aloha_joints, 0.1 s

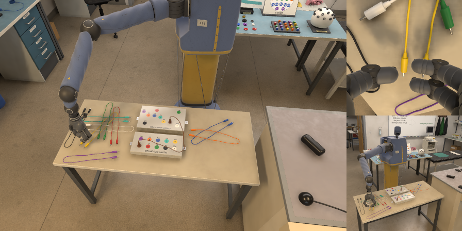R joints 87 66 -108 64 -64 4 31, 775 -825 44, 11 -6 -99, 50 86 0, 17, tips 0 -20 158, 15 19 160, -15 19 160. Torso joints 726. Base. Camera 1591 -227 1249, -64 -1 -77, -1 100 0
[1.514, 1.147, -1.890, 1.116, -1.112, 0.071, 0.536, 0.11, 0.000, -0.020, 0.158, 0.015, 0.019, 0.160, -0.015, 0.019, 0.160, 0.726, 0.000, 0.000, 0.000]

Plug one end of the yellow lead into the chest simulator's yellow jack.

[1.494, 1.075, -1.907, 0.988, -1.172, 0.160, 0.486, 0.11, 0.000, -0.021, 0.158, 0.015, 0.020, 0.160, -0.015, 0.019, 0.160, 0.726, 0.000, 0.000, 0.001]
